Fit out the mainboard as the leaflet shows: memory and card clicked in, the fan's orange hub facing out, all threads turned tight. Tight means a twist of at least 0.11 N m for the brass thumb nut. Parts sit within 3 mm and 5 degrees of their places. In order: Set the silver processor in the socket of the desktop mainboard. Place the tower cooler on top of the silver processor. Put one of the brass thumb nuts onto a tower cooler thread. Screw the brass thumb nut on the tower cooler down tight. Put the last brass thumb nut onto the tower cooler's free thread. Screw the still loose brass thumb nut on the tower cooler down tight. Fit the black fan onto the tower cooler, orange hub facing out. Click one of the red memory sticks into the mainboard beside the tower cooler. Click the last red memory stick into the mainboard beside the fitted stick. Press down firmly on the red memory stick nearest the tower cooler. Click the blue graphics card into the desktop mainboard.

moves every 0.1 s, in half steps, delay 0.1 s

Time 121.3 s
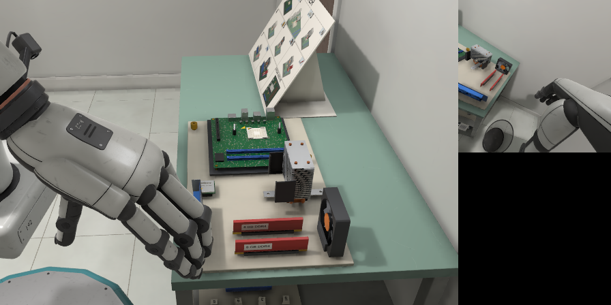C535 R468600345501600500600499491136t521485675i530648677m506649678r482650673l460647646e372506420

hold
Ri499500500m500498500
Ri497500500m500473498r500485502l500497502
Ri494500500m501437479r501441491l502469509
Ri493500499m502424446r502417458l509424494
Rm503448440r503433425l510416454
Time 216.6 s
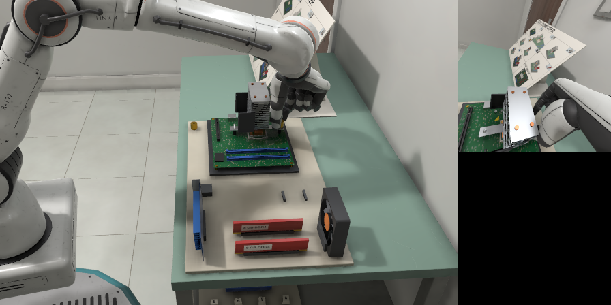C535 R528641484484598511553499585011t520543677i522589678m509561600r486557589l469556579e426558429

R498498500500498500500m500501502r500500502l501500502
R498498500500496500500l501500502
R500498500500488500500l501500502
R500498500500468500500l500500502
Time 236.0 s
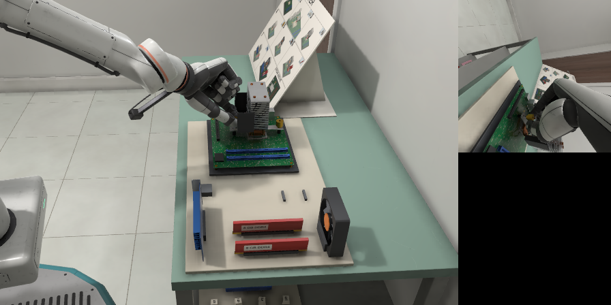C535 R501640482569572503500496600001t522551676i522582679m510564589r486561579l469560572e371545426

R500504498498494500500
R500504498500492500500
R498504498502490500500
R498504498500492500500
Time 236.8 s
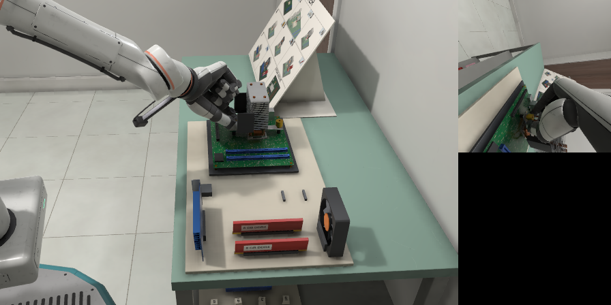C535 R501642482569572507493497600000t522551676i522582679m510564589r486561579l469560572e373546426

R498500502500524500500t500509497
R498500502500524498500t500508498i501492498
R498500502500516498500t500502499i500497499
Rt501499500i500501500
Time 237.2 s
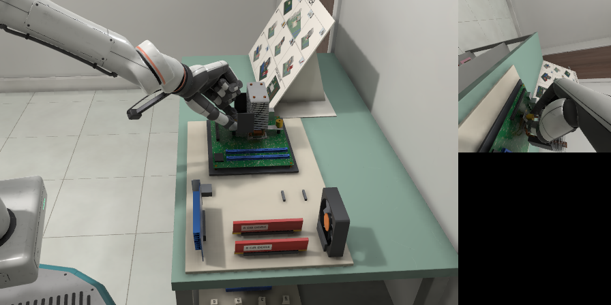C535 R501642482569572496510496599000t521551676i523582679m510564589r486561579l469560572e369545426

Rt501499500i500501500
Rt501498500i500502500
Rt501498500i500502500
Rt500494500i499507499m500499502r500499502l500499502
Rt500494500m500501506l501497506
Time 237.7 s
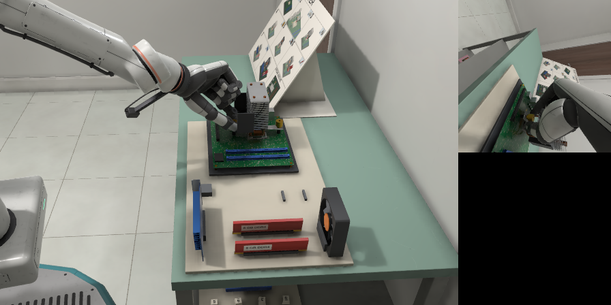C535 R501642482569572495511496599005t522548676i523584679m510564589r486561579l469560572e369545426

Rt499497500m500499506r500497508l501498504
Rm499499510r500498506l501498507
Ri499504501m499499508r500496506l500500504
Rm499501506r500498505l500500504
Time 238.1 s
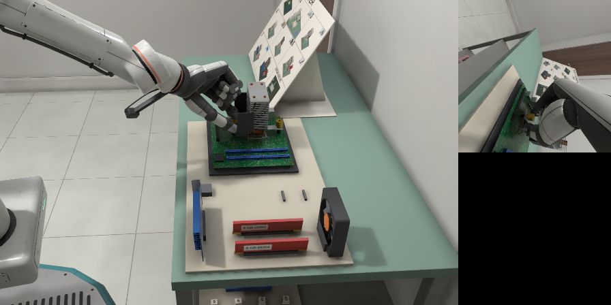C535 R501642481569572495511496599010t521544676i522588678m509562599r486558587l469557580e369545426

R500496502500498502500t500498501i498506501m500500503l501500502
R499494504499488508500m500500503r500500503l501500502
R499494504496480511500t500497500i498507500r500501502l501499501
R498496502496480513500i498509500m500500502r500501502l500499501
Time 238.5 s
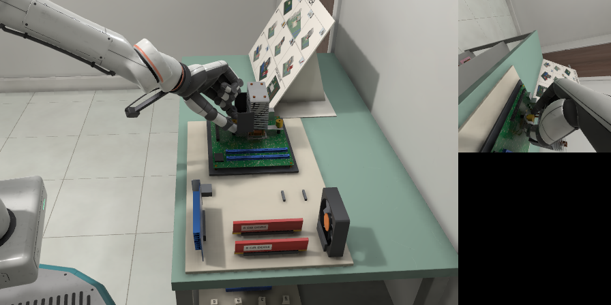C535 R500641482567574499505497600013t521542677i522589678m509562604r486556592l469557583e371545426

R496496499498484512500i499507500m499500501r500501502l500499501
R484490499499490508500t500495500i499510501l501499501
R472480497499500506500t500496500i500509501
R465470494501516508500t500492500i500513500
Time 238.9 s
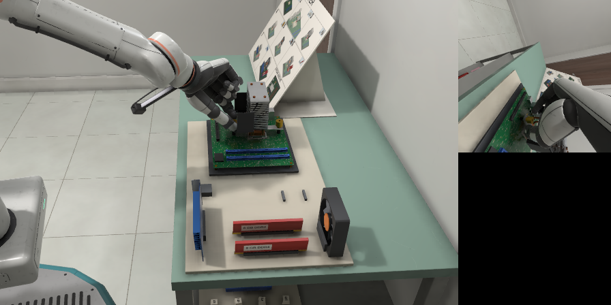C535 R497640482562579504495499600021t521538677i521598678m508562605r486557594l470555584e371545426

R465466490501532514500t500488500i501510499
R472472489505538517500t501485500i501510500
R479482490505540515500t500483500i500511500
R485488493507540516500t500483500i500514500
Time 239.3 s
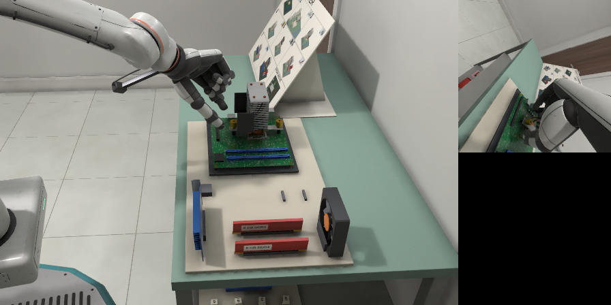C535 R490635480553585492518498598042t521523677i522612678m508562605r486557594l470555584e361545424

R489490494507540516500t500483500i500516500
R489494494509540516500t500483500i499516500m501500500
R491496494512540514500t500486500i499512500
R491498494512542512500t500492500
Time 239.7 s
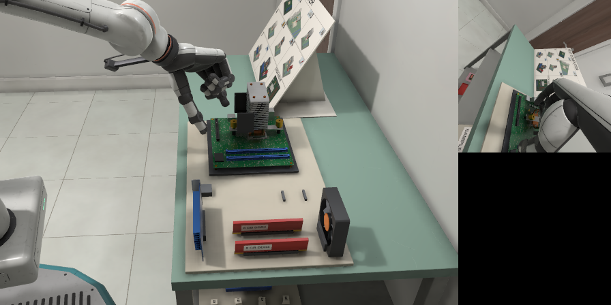C535 R487634478538591484547496588075t521501677i522633678m509562605r486557594l470555584e359545423

R493498495512544512500
R493500495514544513500
R495500493516546511500
R493504493519548509500
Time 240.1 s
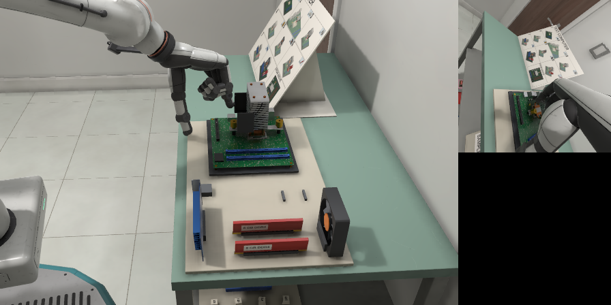C535 R485634477524596484573493568083t521496677i521637678m509562605r486557594l470555584e358545423

R493506493519550507500
R496506491521550508500
R496508491521552508500
R494512491523554508500
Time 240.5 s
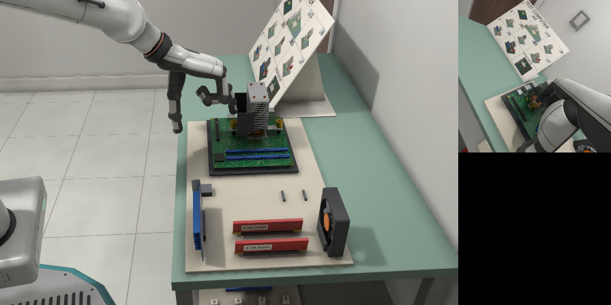C535 R484635476513599493593491535083t521496677i521637678m509562605r486557594l470555584e357545422

R497522493517544507500
R501532496509526504500
R502528498504512501500
hold
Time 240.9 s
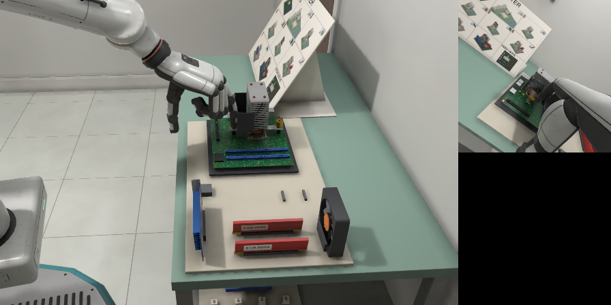C535 R483641475508600501599492508083t521496677i521637678m509562605r486557594l470555584e359545423

hold
hold
hold
R497500504500500502500
R495500507
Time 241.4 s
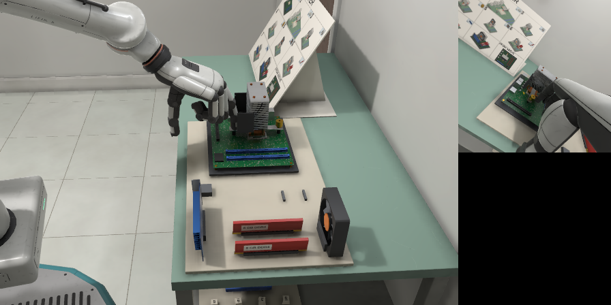C535 R483642475508600501599492507083t521496677i521637678m509562605r486557594l470555584e360545423

R490500508
R484498507
R482498509
R483498513i502500500
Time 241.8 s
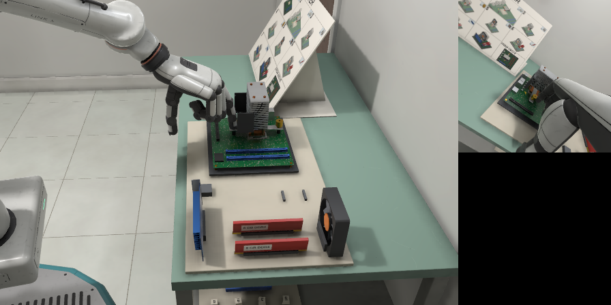C535 R481642477507600501600493506083t521496677i520637678m509562605r486557594l470555584e359545423

R489500516
R493498519500498500500
R498498522i505501501
R502500521
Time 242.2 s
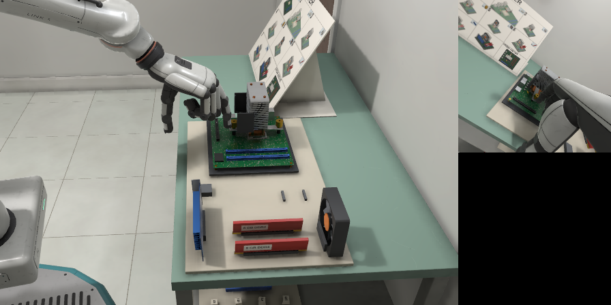C535 R479642480507600501600493505082t521496677i519635678m509562605r486557594l470555584e359545423

R509500518i503503500
R512500514
R515500509i501506499
R517498505
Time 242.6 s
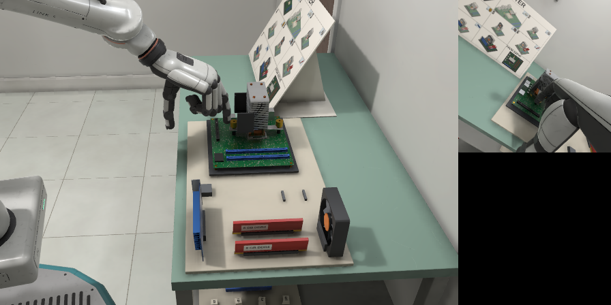C535 R480642483507600500600493506082t521496677i524635679m509562605r486557594l470555584e362545425

R518498499i499504499
R517500495i498503499
R516498491
R514498488i497501499
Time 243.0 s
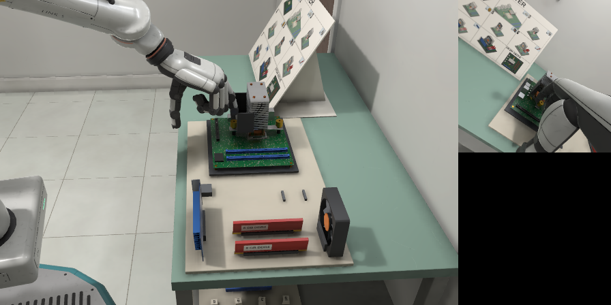C535 R484642484507600501600493507084t521496677i523639678m509562605r486557594l470555584e364545426

R511498486
R505498483i498498500
R499498482
R497498481i500497501
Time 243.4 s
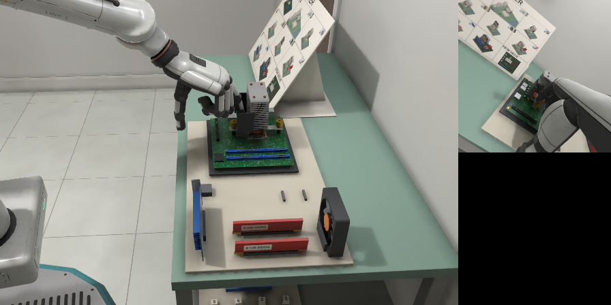C535 R486642481507600501600493507084t521496677i521640677m509562605r486557594l470555584e364545426

R493500482
R486500485i500496501
R484498489i500496501
R481498493i500495501
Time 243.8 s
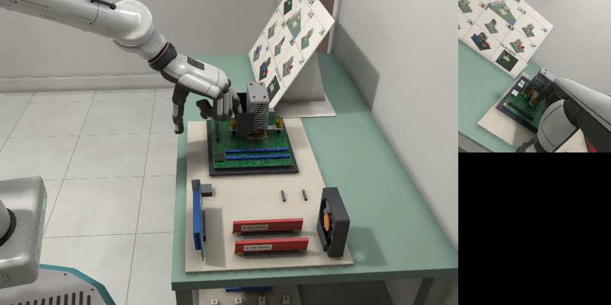C535 R485642477507600501600493507084t521496677i520640677m509562605r486557594l470555584e362545424

R480500498i501494501
R479498502i501494501
R481498507i502494501
R484500511
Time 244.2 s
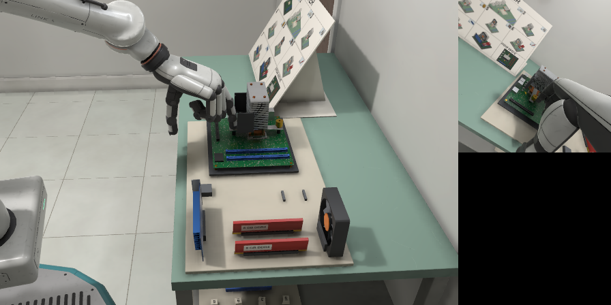C535 R481642477507600501600493506082t521496677i520635678m509562605r486557594l470555584e359545423

R489500514i502500500
R493498517
R496500520i503502500
R503500519i501503500
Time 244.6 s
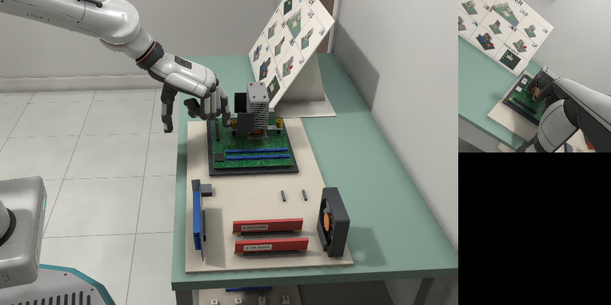C535 R479642480507600501600493506081t521496677i522634678m509562605r486557594l470555584e359545423

R507500516i499503500
R510498512
R515500509i499506499
R519500505
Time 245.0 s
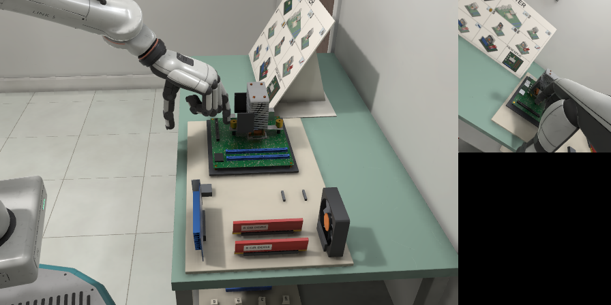C535 R480642483507600501600493506080t521496677i521632679m509562605r486557594l470555584e362545425

R520500500i499508498
R519498495i499508498
R518498489i499508498
R515498484
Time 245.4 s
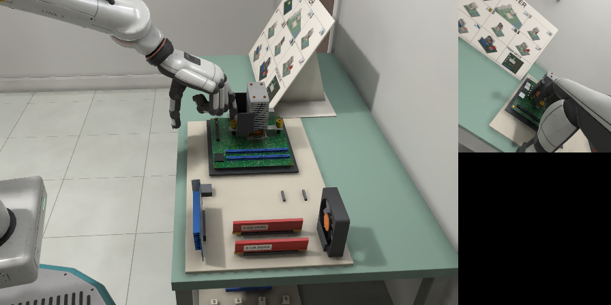C535 R484642484507600501599493507083t521496677i522638678m509562605r486557594l470555584e365545426

R509498481
R505498483i500497501
R501498482i500496501
R497500483i500496501
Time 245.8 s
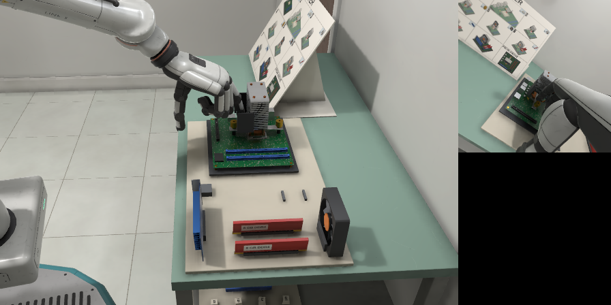C535 R486642480507600501600493507085t521496677i521641677m509562605r486557594l470555584e364545426

R491500484i500496501
R486498485
R484498489i500494501
R481500493i500493501
